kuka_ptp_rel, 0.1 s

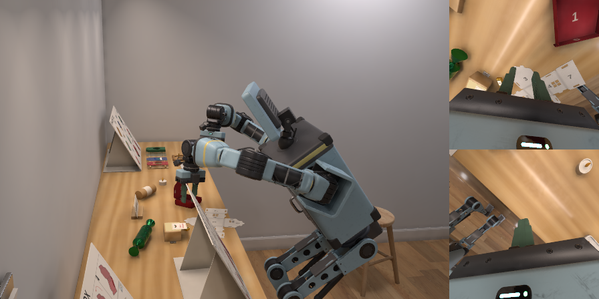R joints 152 64 -86 119 -67 93 2, 446 -262 143, 14 21 -97, 83 -55 0, 0. L joints 151 18 -105 82 -73 89 -6, 585 96 75, 9 10 -99, -91 -40 -12, 34. Torso joints 247. Base. Camera 773 1827 789, -18 -94 -28, -98 18 3

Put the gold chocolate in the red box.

L: PTP_REL {A1 0.15, A2 1.59, A3 -0.33, A4 2.11, A5 -2.90, A6 0.43, A7 -9.64}
L: GRIP(37.0)
